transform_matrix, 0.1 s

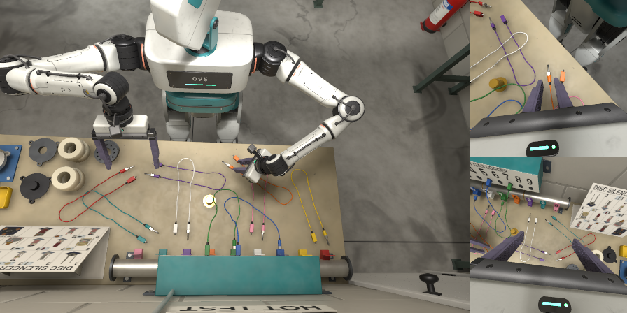R 415 -197 377, 44 1 -90, 2 -100 0, 128. L 332 154 81, -25 -41 -88, -85 53 -1, 29. Base. Camera 671 28 1214, -32 9 -94, 2 100 9
right matrix: 0.896 0.016 0.444 0.415 0.013 -1.000 0.009 -0.197 0.444 -0.002 -0.896 0.377; gripper: 0.128
left matrix: -0.464 -0.850 -0.248 0.332 -0.745 0.527 -0.409 0.154 0.479 -0.005 -0.878 0.081; gripper: 0.029
base: 0.000 0.000 0.000

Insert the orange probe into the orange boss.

left matrix: -0.471 -0.845 -0.252 0.329 -0.741 0.534 -0.407 0.151 0.479 -0.005 -0.878 0.071
